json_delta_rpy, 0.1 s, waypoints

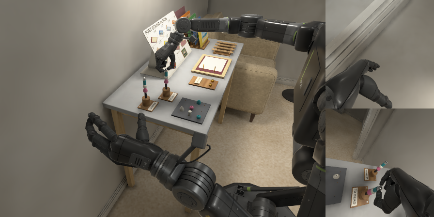R 605 -177 146, -1 0 -100, 53 85 -1, 7, tips 17 31 106, 18 63 108, 7 43 74, -10 40 66, -21 39 59. L 475 361 336, 76 -65 5, -60 -73 -32, 96, tips 15 12 123, 21 -106 124, 4 -106 125, -13 -107 122, -28 -104 102. Base. Camera 221 640 662, 34 -69 -64, -90 -43 -2

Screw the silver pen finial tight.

{"right": {"position": {"x": 0.4, "y": 2.1, "z": -0.1}, "rotation": {"roll": 0.1, "pitch": -0.2, "yaw": 20.4}, "grip": 0.00, "thumb": {"thumb_x": 0.0, "thumb_y": 5.0, "thumb_z": 0.0}, "index": {"index_x": 0.0, "index_y": -5.0, "index_z": 0.0}, "middle": {"middle_x": 0.0, "middle_y": 0.5, "middle_z": -1.3}, "ring": {"ring_x": 0.0, "ring_y": -0.2, "ring_z": -0.4}, "little": {"little_x": -0.4, "little_y": -0.8, "little_z": -0.6}}, "left": {"position": {"x": 0.5, "y": 0.5, "z": -0.4}, "rotation": {"roll": 0.0, "pitch": -0.1, "yaw": 0.0}}, "base": {"forward": 0.3, "left": 0.1, "turn_left": 0.0}}
